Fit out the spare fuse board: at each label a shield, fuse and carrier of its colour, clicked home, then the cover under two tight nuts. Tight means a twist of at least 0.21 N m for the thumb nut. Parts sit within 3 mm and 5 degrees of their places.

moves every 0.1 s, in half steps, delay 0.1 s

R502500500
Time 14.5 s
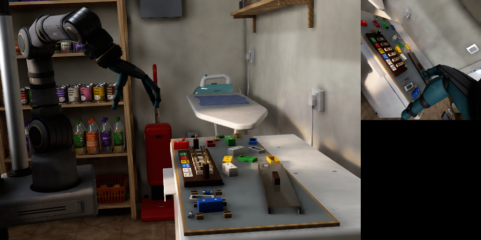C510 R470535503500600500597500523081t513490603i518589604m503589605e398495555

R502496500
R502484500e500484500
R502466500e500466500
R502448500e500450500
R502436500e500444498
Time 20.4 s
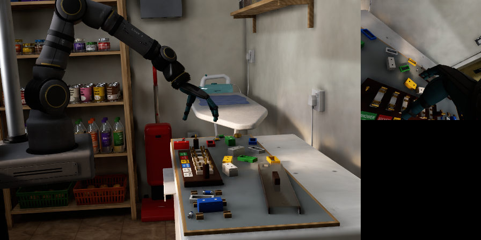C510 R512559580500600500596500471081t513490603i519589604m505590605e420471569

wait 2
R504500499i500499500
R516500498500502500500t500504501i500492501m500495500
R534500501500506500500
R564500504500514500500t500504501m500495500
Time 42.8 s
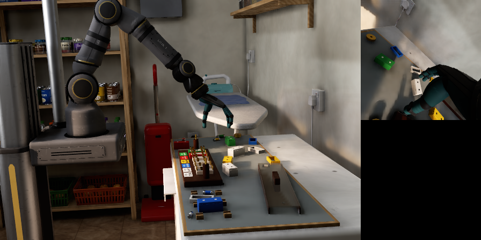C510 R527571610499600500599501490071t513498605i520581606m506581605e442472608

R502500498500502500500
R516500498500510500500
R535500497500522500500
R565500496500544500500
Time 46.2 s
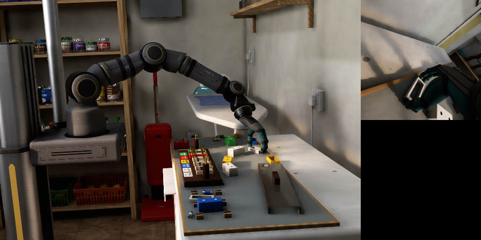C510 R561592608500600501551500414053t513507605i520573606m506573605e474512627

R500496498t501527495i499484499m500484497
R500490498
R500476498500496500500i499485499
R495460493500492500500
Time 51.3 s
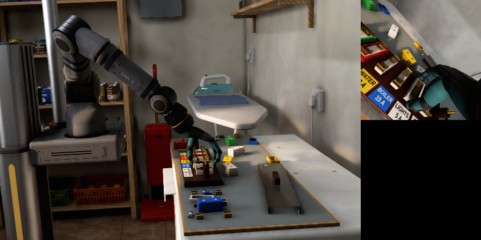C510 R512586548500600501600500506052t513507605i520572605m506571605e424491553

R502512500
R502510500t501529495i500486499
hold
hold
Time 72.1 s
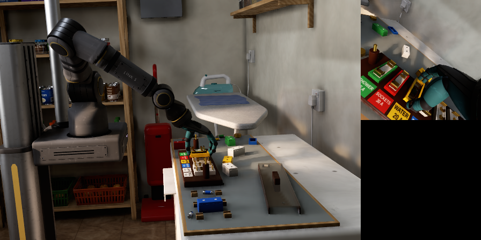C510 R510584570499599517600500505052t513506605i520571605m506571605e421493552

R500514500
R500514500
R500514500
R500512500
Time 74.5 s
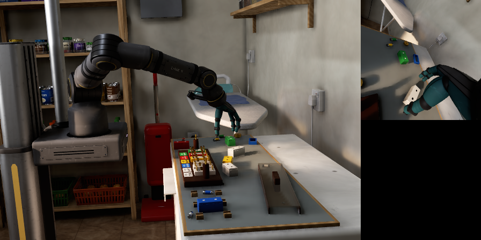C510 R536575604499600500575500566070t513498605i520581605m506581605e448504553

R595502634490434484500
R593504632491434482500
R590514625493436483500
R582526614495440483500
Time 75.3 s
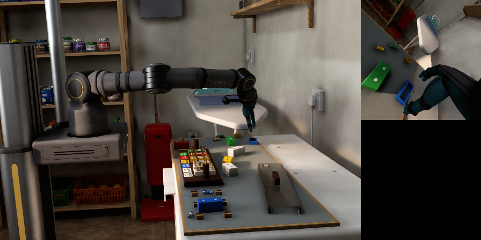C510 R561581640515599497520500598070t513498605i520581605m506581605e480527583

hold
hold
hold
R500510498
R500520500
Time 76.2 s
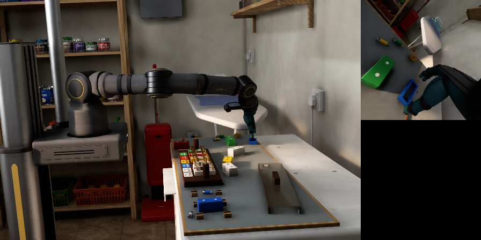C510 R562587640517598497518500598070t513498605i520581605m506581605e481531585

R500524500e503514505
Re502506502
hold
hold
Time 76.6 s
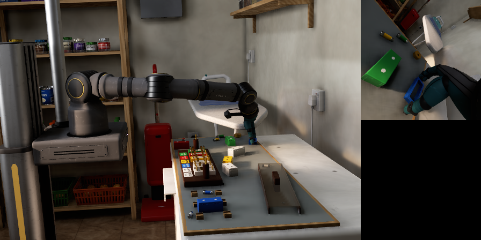C510 R562592640517598497518500598070t513498605i520581605m506581605e481534586

hold
Rt500505500i500494500m500495500
Rt500511500i500488500m500489500
Rt500511500i500488500m500488500
Rt500502500i500499500m500499500
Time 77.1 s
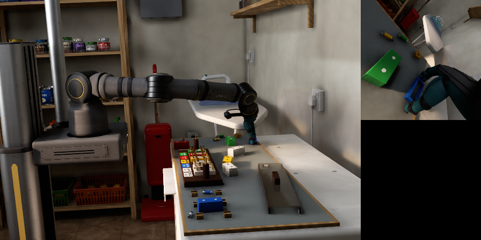C510 R562592640517598497518500598061t513502605i520575605m506577606e481534586

Rt500510500i499496500m499497499
Rt501522498i499491500m499493498
Rt502528496i499486499m499488498
Rt502526496
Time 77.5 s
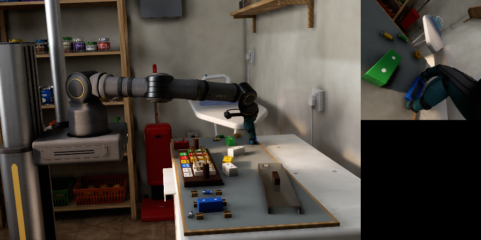C510 R562592640517598497518500598054t513507605i520573605m505573605e481534586

R500496498t502527495i499484498m500485497
R500494498
R498482498500502500500
R496466497500506500500t502528495m500487498
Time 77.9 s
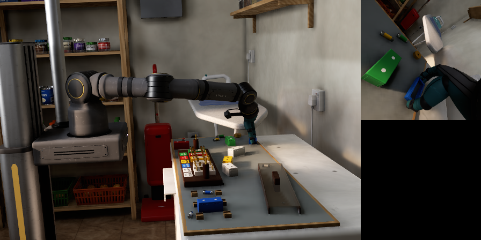C510 R562592640517598497518500598052t513507605i520572605m505572605e481534585

R487448480500518500500
R469434449500532500500
R447438413500546500500e438418387
R427454384500556500500e414406377
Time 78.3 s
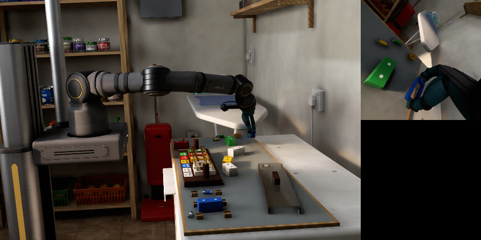C510 R560584636517598495528500596052t513507605i520571605m506572605e479528580

R413476367502562502500e396400389
R408490360502564502500e388394414
R405500358502566502500e384390442
R407502356500566502500
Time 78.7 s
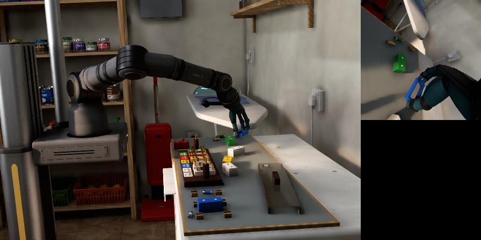C510 R547579615515598490559499581052t513507605i520571605m506572605e464512562

R407502356500566502500
R407500356500564502500
R409500356502564502500
R409500356502566502500
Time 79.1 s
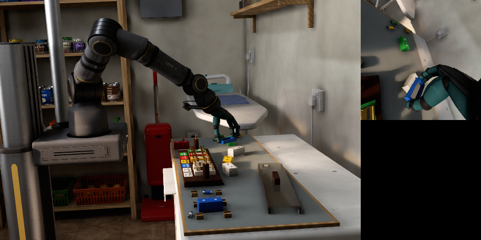C510 R532580592511598485584499555052t513507605i520571605m506572605e446494559

R412502359500564502500
R416500364500562502500
R427498382500554500500
R442496406500544500500
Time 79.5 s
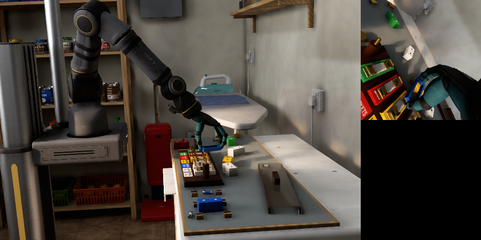C510 R517580570504599484597500523052t513507605i520571605m506572605e435480570

R461498437498528500500
R481498467498516502500
hold
hold
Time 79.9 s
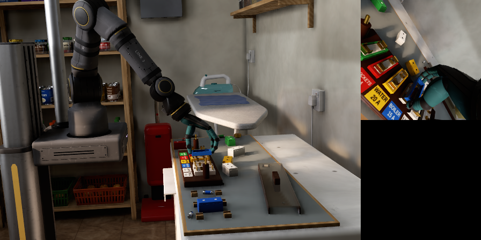C510 R511580560502599483600499506052t513507605i520571605m506572605e433475577

R500498498
hold
hold
hold
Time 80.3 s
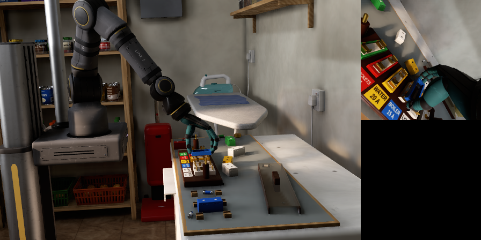C510 R511579559501598483600500506052t513507605i520571605m506572605e433475577

hold
R502502502
R502504502
R502508502
R500510502
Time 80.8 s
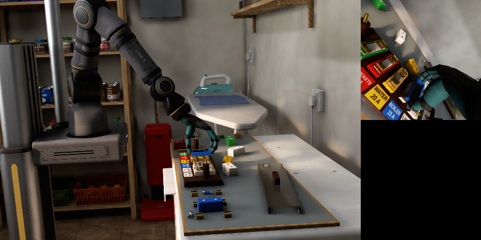C510 R511580560501598483600500506052t513507605i520571605m506572605e434475577

R500512502
R500514500
R502514500
R502514498
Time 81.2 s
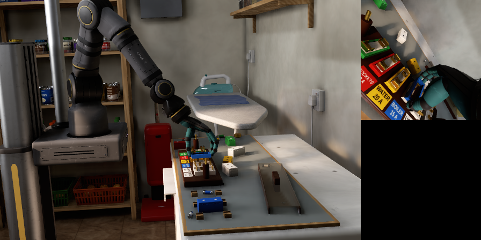C510 R511582560501598483600500506052t513507605i520571605m506572605e436475579

R500514500
R500512500
R500512500
R500514500
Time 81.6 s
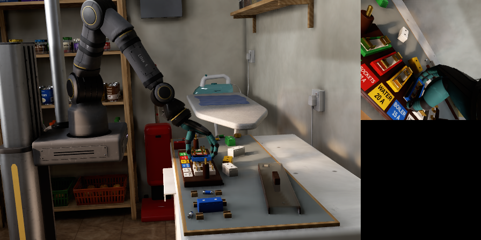C510 R511584560501598483600500506052t513507605i520571605m506572605e439476580

R500514500
R502514500
R502514500
R500512498
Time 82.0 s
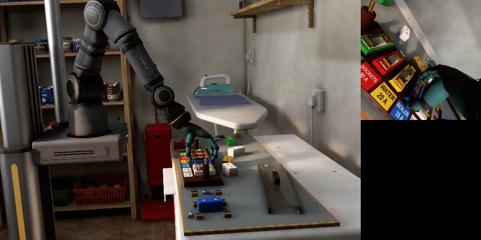C510 R511586560501598483600500506052t513507605i520571605m506572605e441476580

R500508500
R500504500
hold
hold
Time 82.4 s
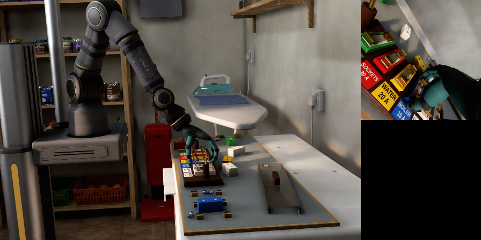C510 R511588560501598483600500506052t513507605i520571605m506572605e442477580

hold
Rt500515499i499492500m500493499
R500498500t501500500i501500500m500499500
Rt500499500i500501500m500501500
R500494500t500499500i500502500m500502500
R500480500t500498500i500502500m500502500
R503462505500502500500t500498500i500502500m500503500
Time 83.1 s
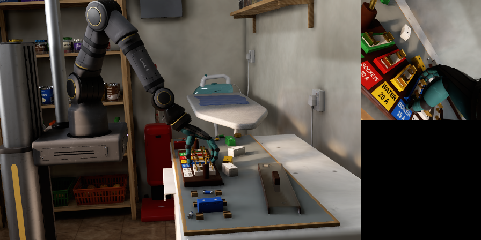C510 R511587560501598483600500506056t513505605i520574605m506574605e442477580

R507438523502512500500t500493500i500507500m500507500
R511424544504522501500m500506500
R513436559504526501500
R515458561504522501500t500499500i500501500
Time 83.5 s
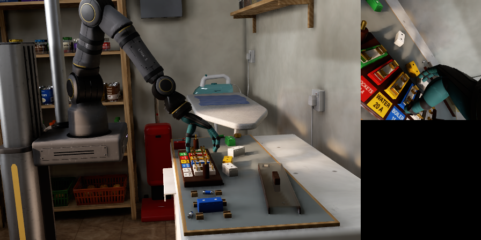C510 R511578564500599484600500499069t513498605i520580605m506580605e436473583

R516478557502518500500
R514486553502516498500
R514488551502516498500
R514488553502516498500
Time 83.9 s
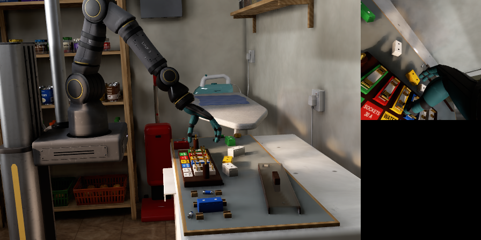C510 R513574573498599485599500488070t513498605i520581605m506581605e437471596

R516492555502516500500
R515494559502516500500
R517496559502516498500
R517496561502516498500
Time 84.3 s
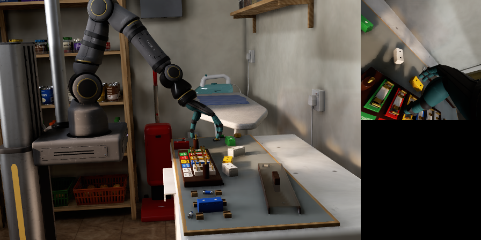C510 R515573582497599487598500479070t513498605i520581605m506581605e438470606

R518498566502518498500
R523498590502524498500
R528498620504532499500
R534498645505540497500
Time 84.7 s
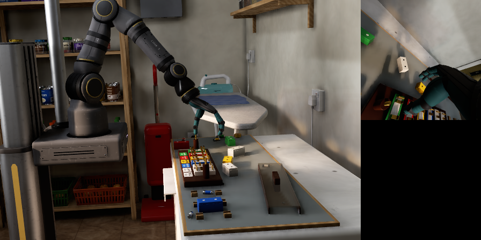C510 R518573594496599489595500468070t513498605i520581605m506581605e439472617

R537498655507542497500
R536500657507544497500
R535500657507544497500
R535502657507544497500
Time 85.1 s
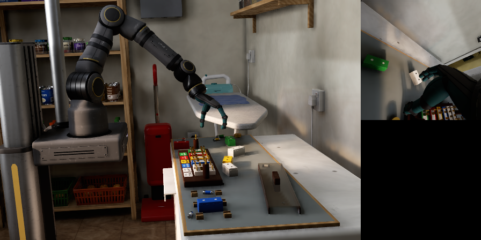C510 R524572618496600493585500447070t513498605i520581605m506581605e439478633

R535502657507542495500
R535506657507542495500
R533512653505542495500
R531530642505542495500
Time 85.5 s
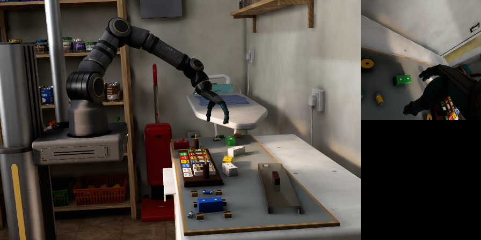C510 R530572643497600497569500428070t513498605i520581605m506581605e442488646

R528548624505540495500
R519560588505532497500
R510560552505524497500
R505542523
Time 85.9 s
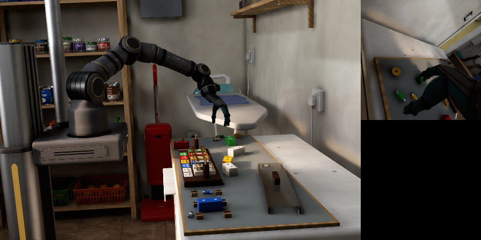C510 R534580663499600499552500415070t513498605i520581605m506581605e449505654

R501522508502506498500
hold
hold
hold
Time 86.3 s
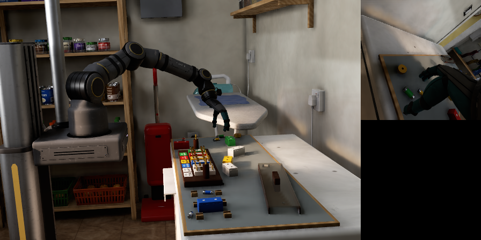C510 R534584665500600500548500413070t513498605i520581605m506581605e452511655

hold
hold
R503498496
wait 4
Rm500499500
Rt500498500i498503500m499488498
Rt500495500i495506500m498467485
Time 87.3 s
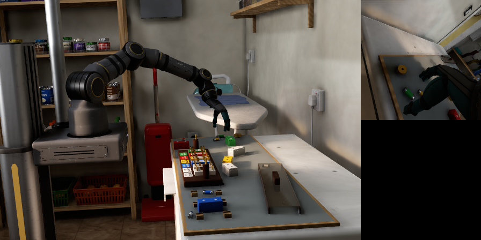C510 R534584664500600500549500413070t513498605i520581605m506580605e452510655

Rt500493499i494507499m499461469
Rt500494499i494505499m501469461
Rt500496499
hold
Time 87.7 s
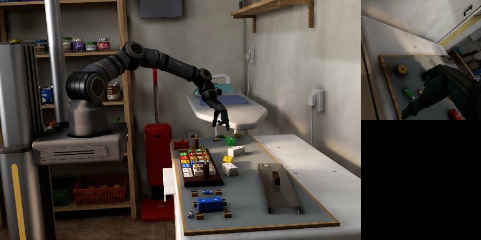C510 R534584664500600500549500413060t513491604i514588604m505539572e452510655

Rm500499495
hold
Rt500505501i500495501
Rt500511501i500489501
R500500498t500512501i500488501
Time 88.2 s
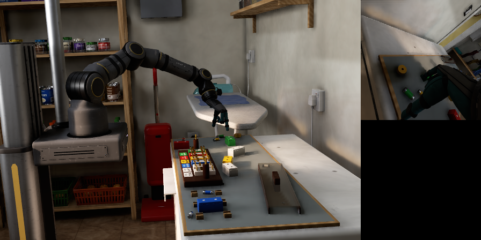C510 R534584664500600500549500413059t513490603i513586605m505537563e452510655

R500502498t500513500i500492499
Rt500512500i500493499
R500504498t500512500i500491500
R500510498500502500500t500513500i500488500
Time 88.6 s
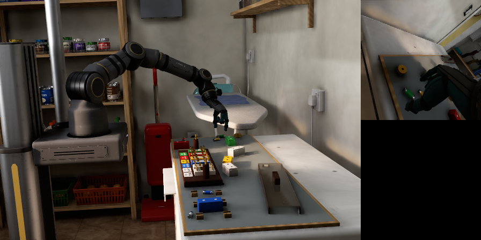C510 R534584664500600500549500413037t513505604i513573605m505537563e452511655

R498524498500504500500t500511500i500488500
R498538498t500509500i500495500
R498546500t500501500i500495500
R500542498t500503500i500497500
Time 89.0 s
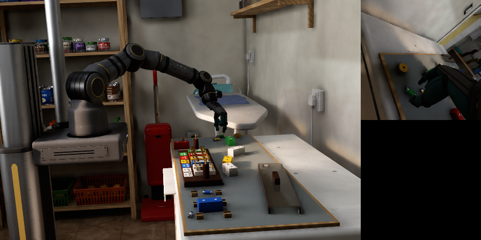C510 R534587664500600500547500412018t513518605i513561606m505537563e452513656

R500526498t500502499i500494499
Rt501512497i502487496m500500498
Rt500502499i500497499m500500499
Rt500499501i500503501m500500501
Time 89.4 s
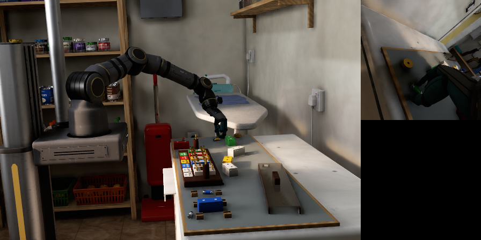C510 R534593664500600500547500412011t513522604i513555605m505537562e453515656

Ri499507502m500500501
hold
hold
Rt500505500i500496500
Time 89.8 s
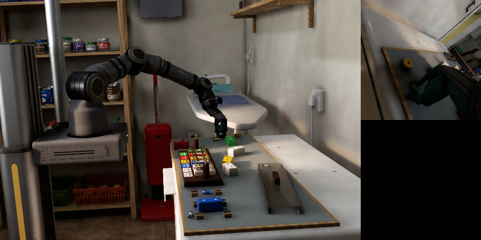C510 R534593664500600500547500412013t513521605i513557605m505537562e453516656

Rt500507500
Ri500495500
Rt500506500i500495500
Rt500505500i500495500
Ri500495500
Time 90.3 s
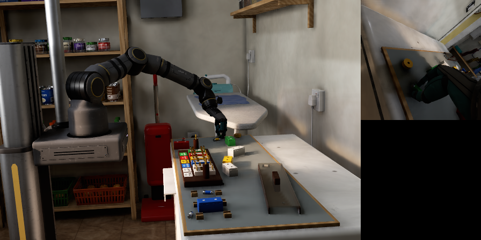C510 R534593664500600500547500412005t513527605i513553605m505537562e453515656

Rt500506498i501495498
Rt501512496i502489496m500500497
Rt502517493i503485493
hold
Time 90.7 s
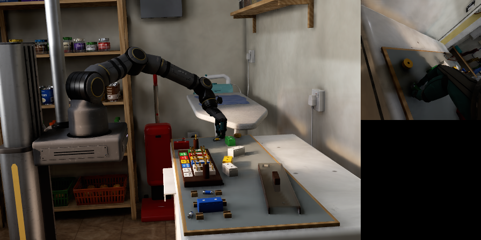C510 R534593664500600500547500412002t513529605i513551605m505537562e453515656

Rt501517493i502484494m500500497
R500496498t501517494
R500486498m500500497
R500468498500502500500
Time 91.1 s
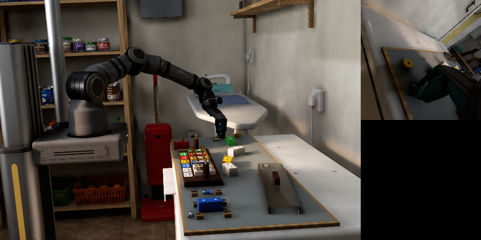C510 R534593664500600500547500412001t513530604i513551605m505537558e453515656

R499442494502506500500
R496408485502512500500m500500498
R489384466502516502500
R477376436504520503500
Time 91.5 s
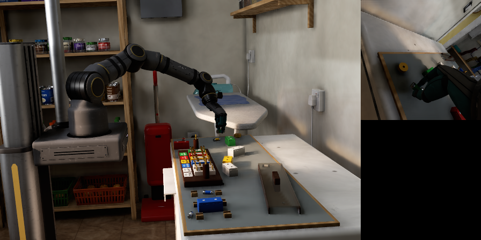C510 R534585664500600501545500411001t513530605i513551605m505537556e452511655

R466390404504522503500m500500498
R455420372504522503500
R448454350504522503500
R444480340504522503500
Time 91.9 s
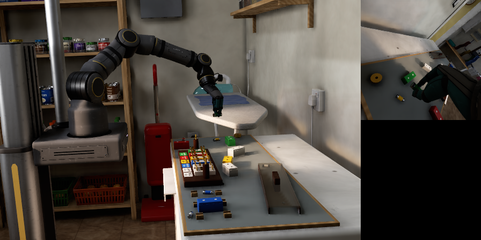C510 R530567651500600503535503406001t513530605i513551605m505537554e447497650

R442492335504522503500
R440498335502524502500
R441502333502524502500
R442512335502524502500
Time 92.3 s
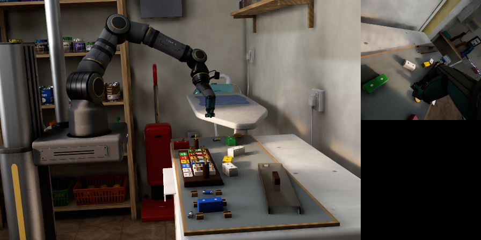C510 R521565626499600505523505403001t513530605i513551605m505537554e441485642

R445528344504522503500
R451554361504522501500
R460572389504520501500
R475576427502516500500
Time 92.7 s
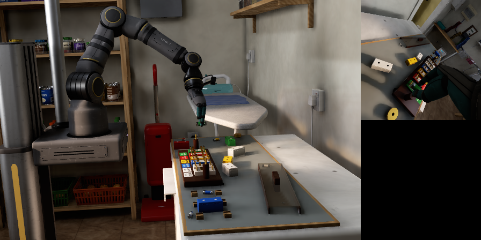C510 R512568601499600508510508401001t513530605i513551605m505537554e440479634

R488564462
R494540485500506500500
hold
hold
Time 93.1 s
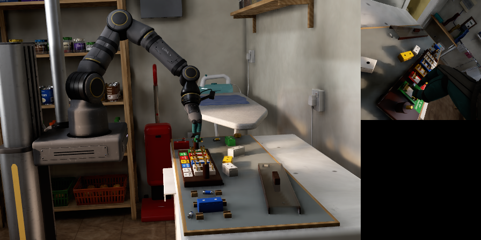C510 R509579592500600508503508400001t513530605i513551605m505537554e446483635

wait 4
R502500500500498500500
R502502500500496500500
R502506502500494500500
R500508500
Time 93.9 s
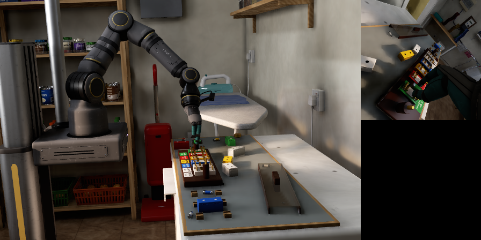C510 R509580592500600508503508400001t513530605i513551605m505537554e447483635

R500510500
R500512498
R500514498
R500514498
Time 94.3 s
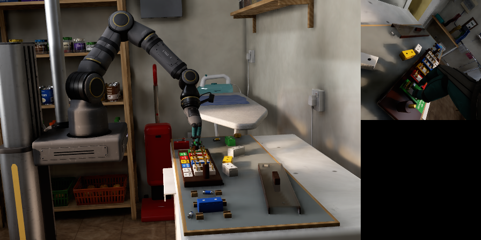C510 R509581592500600508505508400001t513530605i513551605m505537554e447484636

R500512498
R500512498
R500514498
R500516498
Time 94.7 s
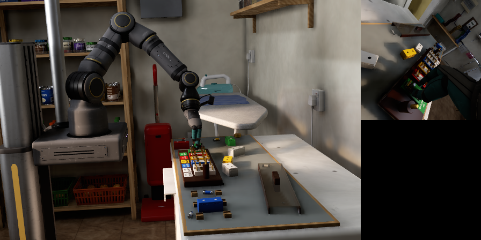C510 R509583592500600508505508400001t513530605i513551605m505537554e448484636

R500514498
hold
hold
R500504498t502514495i502486495m500501499
